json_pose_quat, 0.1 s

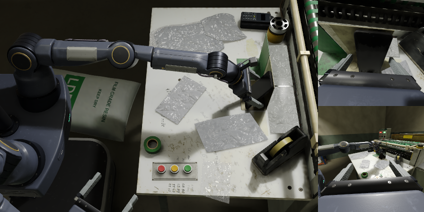R 430 -288 274, 50 86 -7, 87 -50 5, 110. L 868 156 77, 70 2 -71, 2 -100 0, 110. Camera 615 -605 1232, -7 51 -86, 100 5 -5
{"right": {"position": [0.430, -0.288, 0.274], "rotation": [0.326, -0.624, -0.382, -0.599], "gripper": 0.110}, "left": {"position": [0.868, 0.156, 0.077], "rotation": [0.005, -0.925, -0.010, -0.381], "gripper": 0.110}}

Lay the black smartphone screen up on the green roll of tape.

{"right": {"position": [0.429, -0.287, 0.275], "rotation": [0.326, -0.623, -0.382, -0.599]}, "left": {"position": [0.869, 0.157, 0.079], "rotation": [0.006, -0.923, -0.010, -0.385]}}
